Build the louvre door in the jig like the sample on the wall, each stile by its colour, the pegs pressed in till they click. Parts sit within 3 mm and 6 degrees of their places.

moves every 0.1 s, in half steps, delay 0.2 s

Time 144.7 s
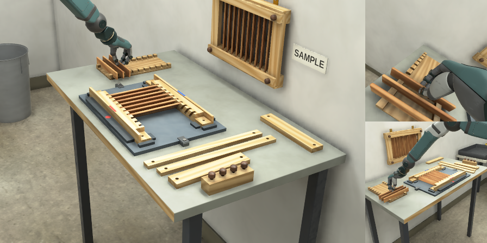C527 R440684733487597522586500551004t515538624i521557625m504557625e381576653

Rt501509497
hold
R500492500
R500460500
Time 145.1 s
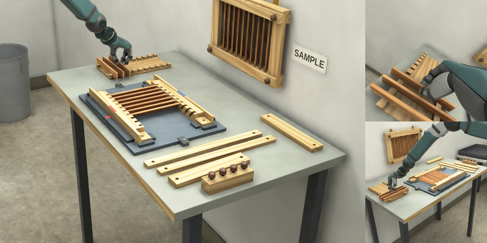C527 R440684733487597522586500551003t515539624i521557625m504556625e381576653

R503428492500502502500
R518426457501514508500
R533448419499526514500
R544476390501536518500
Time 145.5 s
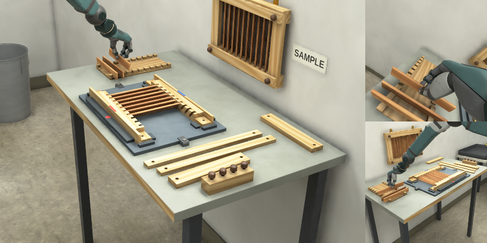C527 R440675732487596522587501550003t515539624i521556625m504556625e380570652

R550494381500540520500
R551500375500542520500
R552502373500542520500
R552500371500544520500
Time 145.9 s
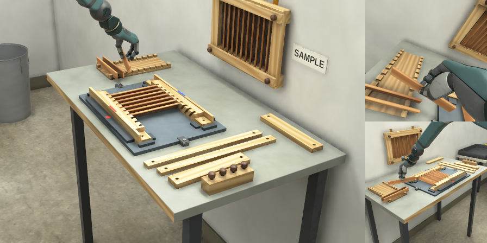C527 R449670710481594528596512526003t515539624i521556625m504556625e383560642

R552502371500546520500
R552500371500546520500
R552502371501546518500
R552500371503546519500
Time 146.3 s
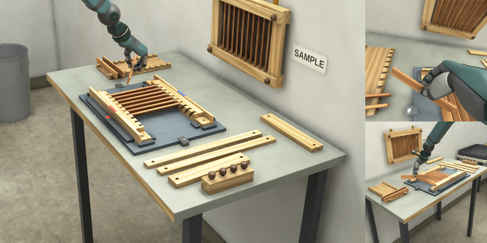C527 R459670685477591535597526496003t515539624i521556625m504556625e388555631

R550500371503548517500
R550500371503548517500
R550502371503548517500
R550502373503548517500
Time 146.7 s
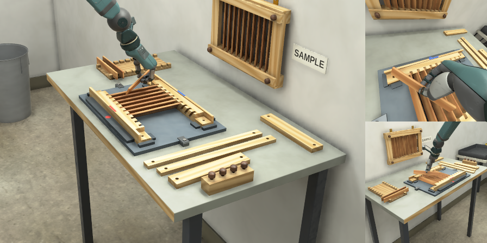C527 R469670660479587545586538465003t515539624i521556625m504556625e393554620

R550502371503548517500
R548500372503546517500
R547502376503544515500
R540506391504540513500
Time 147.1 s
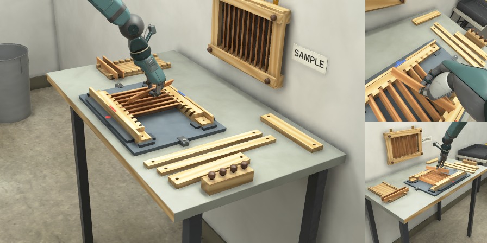C527 R480670632487583553561549438003t515539624i521556625m504556625e400557606

R530512414502534511500
R517520450501520506500
R506524481
R501518496
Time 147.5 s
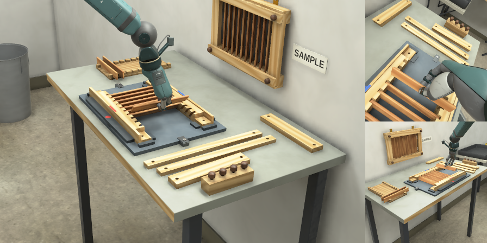C527 R487672615493582557542554427003t515539624i521556625m504556625e403561599

hold
hold
hold
hold
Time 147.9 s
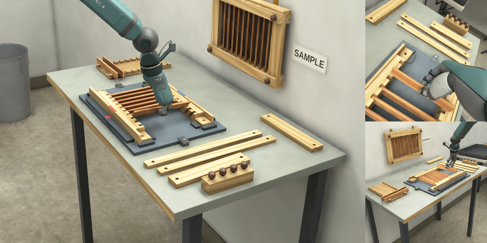C527 R487675614493582557541555427003t515539624i521556625m504556625e405564598

Rt500509497m501497499
hold
hold
R495504507501498496500
R492508511499496492500
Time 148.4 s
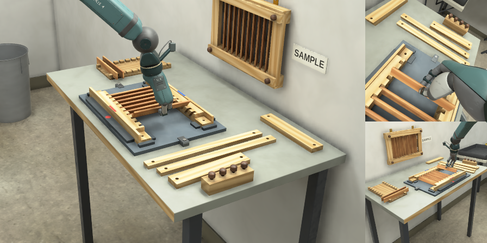C527 R487675614493582557541555427003t515539624i521556625m504556625e405564598

R492510513
R494510509501500496500
R496512509
R497510508
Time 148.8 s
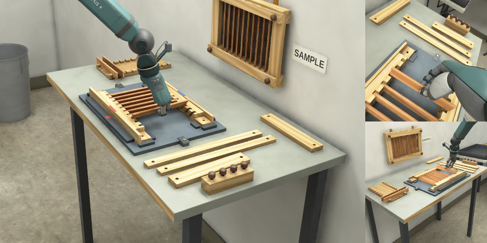C527 R486677616496582557544553428003t515539624i521556625m504556625e404563599

R499508508
R505504507
R509504508
R506504509
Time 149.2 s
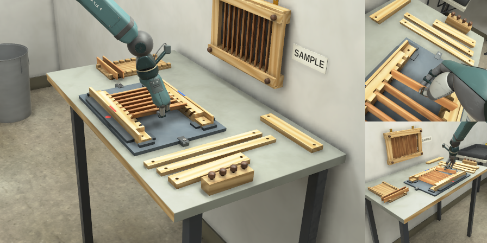C527 R486678617496582558544553428003t515539624i521557625m504556625e405563599

R498510510
R494518513500500500500
R489524516
R489522516
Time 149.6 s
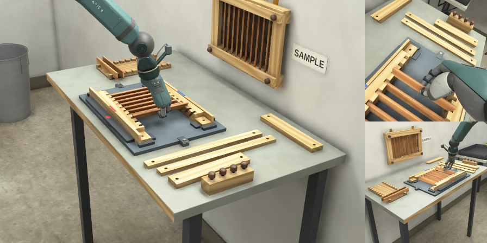C527 R486680619496581558544553428003t514539624i521557625m504556625e405565600

R494514509
R497506504500502500500
hold
R500500500500500500500
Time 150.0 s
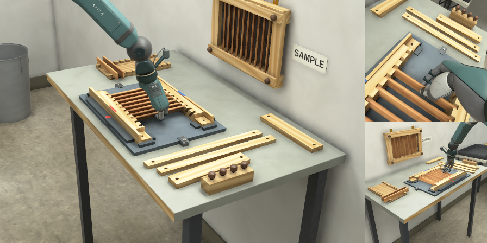C527 R484683621496581558544554428003t514539624i521557625m504556625e406566601

R500500500t502507498i500496499
Rt501502500i500499500m500499500
Rt500499500i500501500m500501500
Rt500497500i500503500m500503500
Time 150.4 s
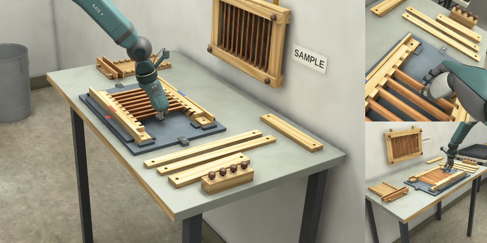C527 R484683621496581558544554428003t514539624i521557625m504556625e406566602

hold
hold
Rt500498500i499500500m500502500
Rt501498500i499500500m500501500
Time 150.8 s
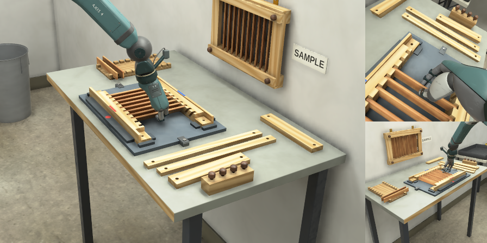C527 R484683621496581558544554428010t514535624i521560625m504560625e406566601

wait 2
R506460487500502500500i501500500
R511426486500500498500
R490432531497482491500
R462470589496462487500
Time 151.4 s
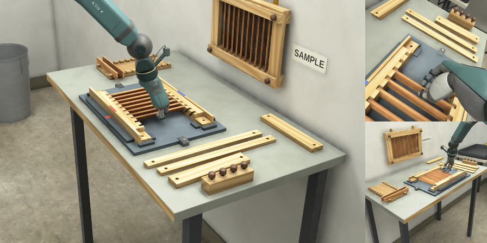C527 R486676620497581558544553428011t515534624i521560625m504560625e404562600

R447492625495450485500
R444498630495448485500
R442498630495448485500
R442500632495448483500
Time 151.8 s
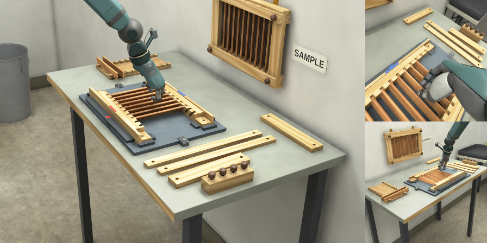C527 R478672637489583554565547441011t515534624i521560625m504560625e399556607

R441500634495448483500
R441498634495448481500
R439498633495448481500
R439498633497448481500
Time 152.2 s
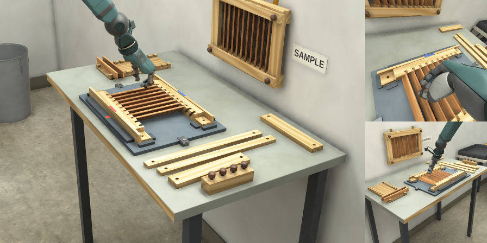C527 R466672663481587545588536468011t515534624i521560625m504560625e394554619

R439500633497450481500
R440500631497452481500
R439498633498452479500
R438498631498452479500
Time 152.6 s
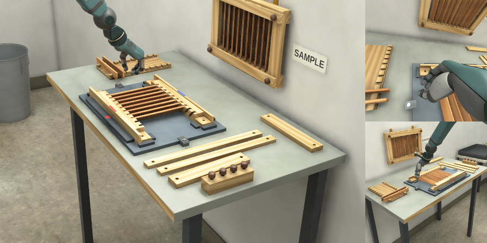C527 R454672689478591535597523501011t515534624i521560625m504560625e388554630

R438498631500452478500
R440500627500456478500
R447512610499462482500
R455522591501470486500
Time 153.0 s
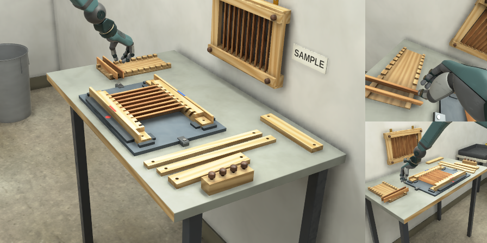C527 R442672714482595526594508534011t515534624i521560625m504560625e382558642

R472530556502482490500
R487530524
R497518504
hold
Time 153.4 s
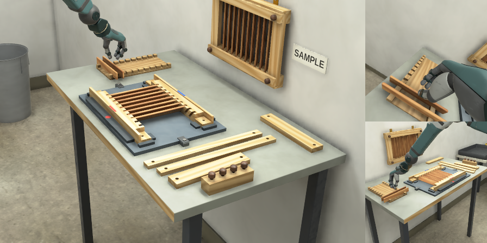C527 R434677730486596523586500551011t515534624i521560625m504560625e378565650

R498500500500500500500
hold
hold
hold
hold
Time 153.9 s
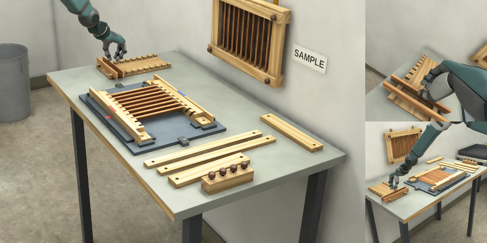C527 R434678730486596523586500551011t515534624i521560625m504560625e378567651

hold
R500512498
R501524496
R501532496
R502528498
R500518498
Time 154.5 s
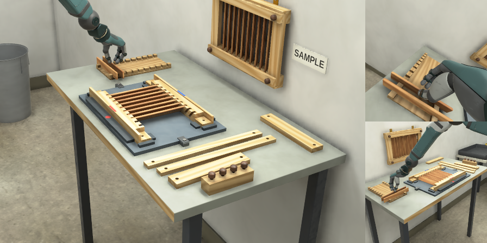C527 R434681729486596523586500551011t515534624i521560625m504560625e379568652

hold
hold
Rt500504500i500495500m500495500
hold
Ri500495500m500494500
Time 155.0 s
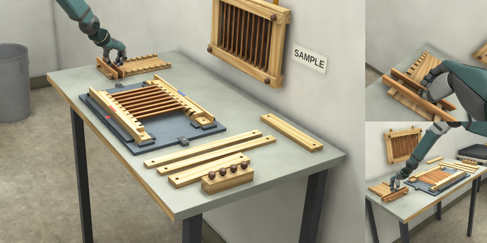C527 R434685729486596523586500551011t515534624i521560625m504560625e380571652

Rt500499500i500496500m500494500
Rt501502499i499498499m500499499
Rt501507498i499497498m500499498
Rt501512497i499496498m500499498
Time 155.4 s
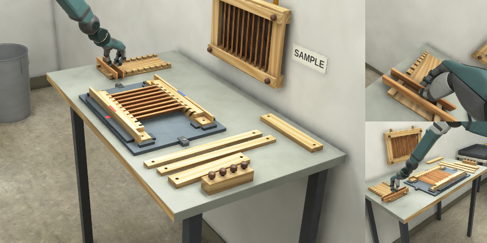C527 R434684729486596523586500551005t515535624i522555626m504555626e379571652

Rt501511497i500495498
Ri500494498m500497499
Rm500496498
hold
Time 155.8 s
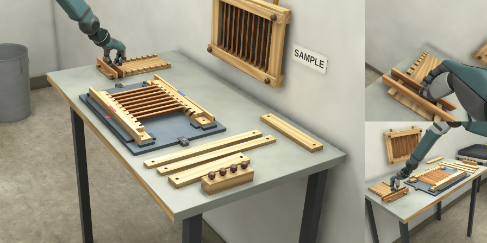C527 R434684729486596523586500551003t515538624i521555625m504556625e380571652

hold
R500458498
R505422493500502502500
R522422455499514508500
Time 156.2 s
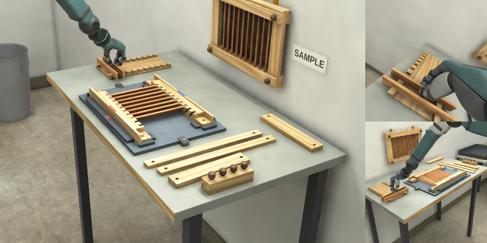C527 R434684729486596523586500551003t515538624i521555625m504555625e380571652

R540452414499528514500
R555478388499536518500
R559492377498540520500
R559500375500542520500
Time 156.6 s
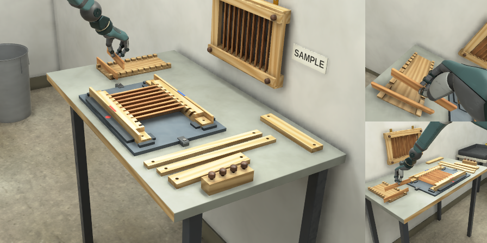C527 R440671718483595525592505539003t515538624i521555625m504555625e379560646

R560502373500544520500
R562502371500546520500
R562500371501544518500
R560502371501546518500
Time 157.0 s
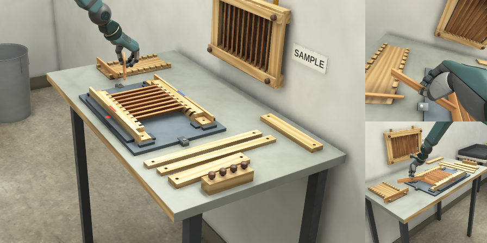C527 R451670693479593531598519510003t515538624i521555625m504555625e385554635

R560502369501546518500
R560502371503546517500
R560500369503546517500
R560500369503548517500
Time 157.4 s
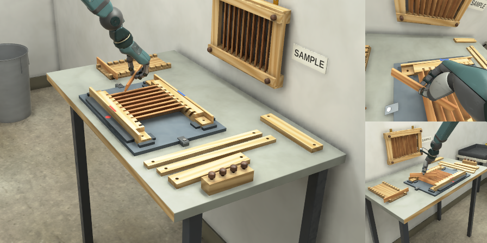C527 R463671668478589539593532479003t515538624i521555625m504555625e391553624

R558500368503548517500
R558502370503546515500
R558500370503546515500
R558500372503546515500
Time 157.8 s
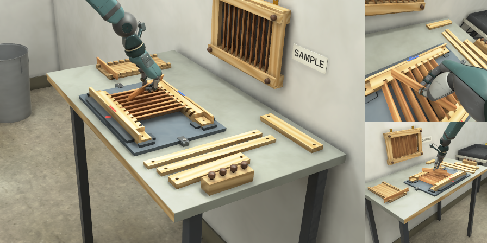C527 R475671643483586548576543451003t515538624i521555625m504555625e396554612

R555502374503544515500
R549506387504540513500
R539508408502534511500
R522516445501520506500
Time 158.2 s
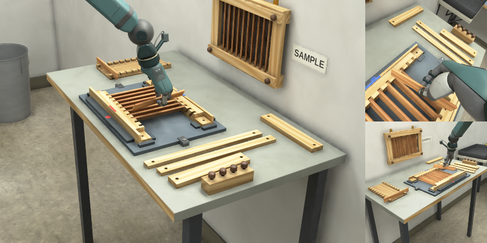C527 R487671618490583555552551432003t515538624i521555625m504555625e402559601

R508524477500508502500t500509497i499493498m500497499
R501518496500502500500
hold
R500500500
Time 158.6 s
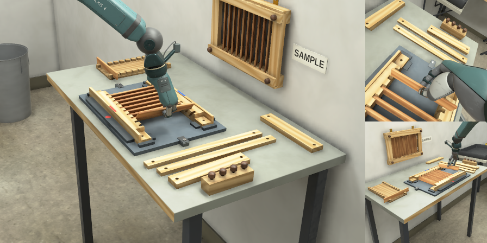C527 R491674608494582557541554426003t515538624i521555625m504555625e406566595

hold
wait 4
R499500504
R497504506
R494508509500502500500
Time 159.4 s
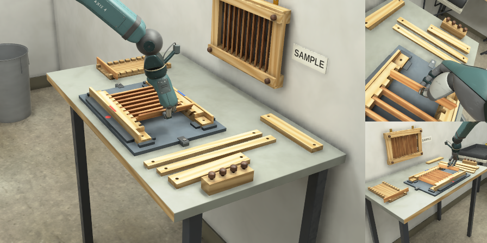C527 R491675608494582557541554426003t514538624i521555626m504556625e406566595

R492512509
R492514511
R494514509
R500510510500502500500
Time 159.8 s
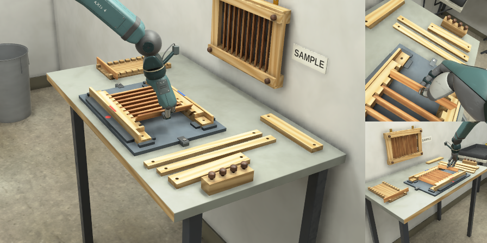C527 R490676610495582557540554426003t514538624i521555626m504556625e406566596

R504506509
R507504507500500500500
R507504507
R500510510
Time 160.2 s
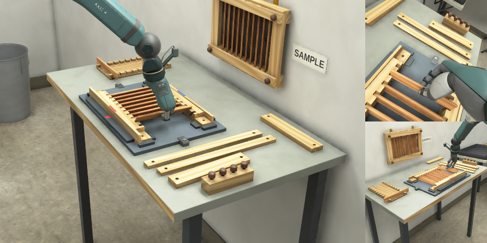C527 R490678612495582557540554426003t514538624i521555626m504556625e407568597

R494518513
R489524514
R489522514500502500500
R492514509
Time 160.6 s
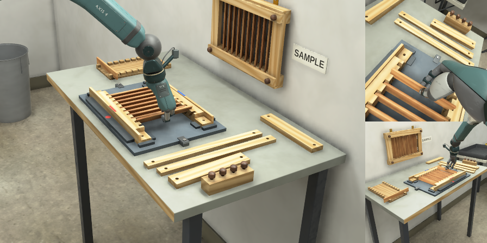C527 R490680613495582558540555426003t513538624i521555626m504556625e407569597

R497506504500500500500
hold
hold
Rt501505499i500497499m500498500
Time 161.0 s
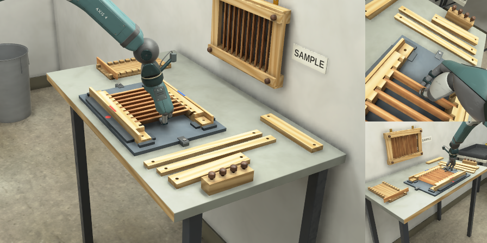C527 R488683615495581558540555426003t513538624i521555626m504556625e408570598

Rt500501500i500500501m500499500
Rt500498500i500502500m500502500
Rt500496499i500504499m500504499
Ri500503499
Rt500498500
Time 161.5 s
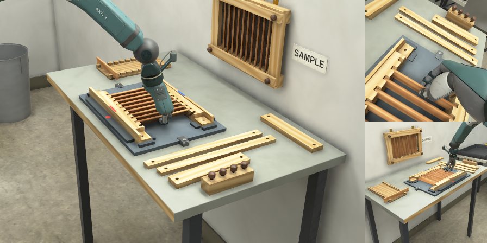C527 R488683615495581558540555426005t513536624i521556626m504556626e407570598

Rt501500500i500503500m500502500
Rt501500501i500502500
Rt502500501
hold
hold
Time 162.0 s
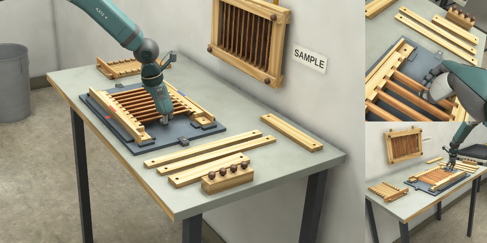C527 R488683615495581558540555426012t514533624i521561625m504561625e407570598

R507462485500502500500
R509430481500502498500
R490434523499486494500
R459468580496466489500
R444490616495454485500
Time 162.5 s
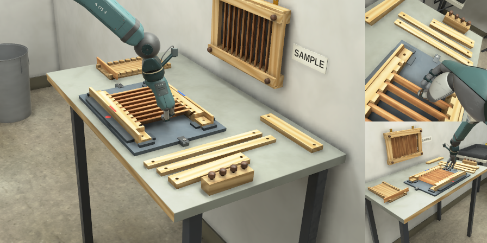C527 R489675613496581558540554426012t515533625i521561625m504561625e405563598

R439496621495452485500
R438498619497452485500
R437500621497452485500
R439500623497452483500
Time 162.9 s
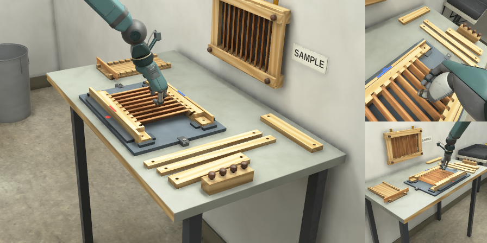C527 R480672632488584553563548439012t515533625i521561625m504561625e400557606

R439498625497452483500
R437498625497452483500
R435500624497452483500
R435500622497454483500
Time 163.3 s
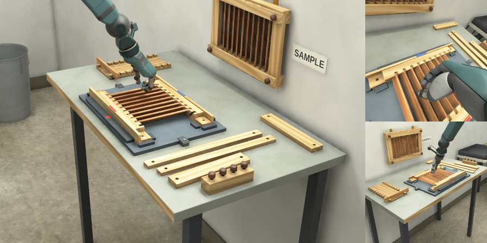C527 R465672659481587544587536467012t515533625i521561625m504561625e392552620

R435498622497454483500
R435498624499454482500
R435498624499454482500
R435500622499454482500
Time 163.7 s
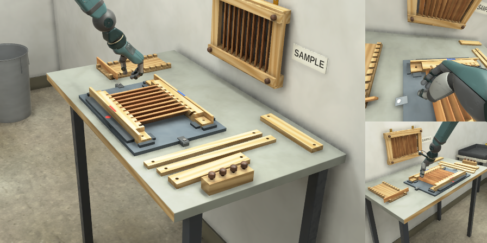C527 R454672679478590536596526493012t515533625i521561625m504561625e388552628

R435500622500454480500
R433500620500456480500
R436500618502458480500
R443510601501466484500
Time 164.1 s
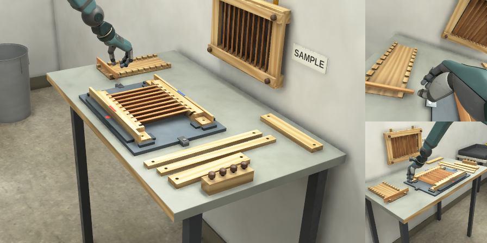C527 R441672704480594528596513525012t515533625i521561625m504561625e381554639

R455522579503474486500
R473528546501484492500
R488528520
R497518504
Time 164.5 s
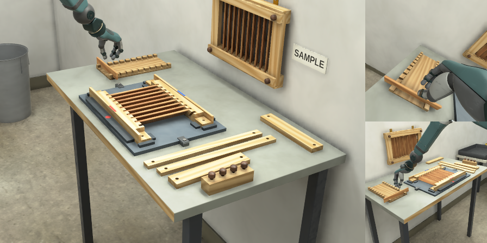C527 R430674724485596524587502549012t515533625i521561625m504561625e376560648

hold
hold
hold
hold
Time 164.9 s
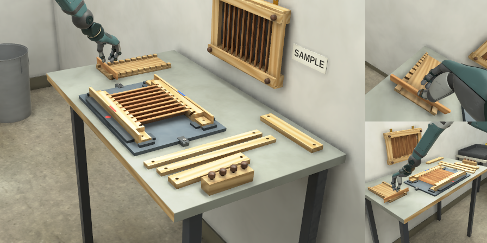C527 R429678726486596524586500551012t515533625i521561625m504561625e377563650

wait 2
R500510500
R500522500
R500530500
R500528500
R498518498
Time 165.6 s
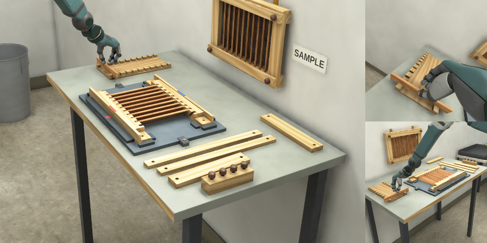C527 R429682726486596524586500551012t515533625i521561625m504561625e377566651

hold
hold
Rt500506500i500495500m500495500
hold
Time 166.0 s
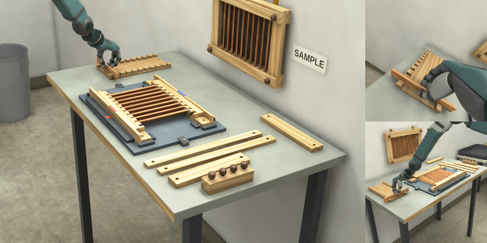C527 R429684726486596524586500551012t515533625i521561625m504561625e378567652

Rt500506500i500495500m500495500
Rt500501500m500495500
Rt500503499m501499500
Rt501508497i500496498m501499499
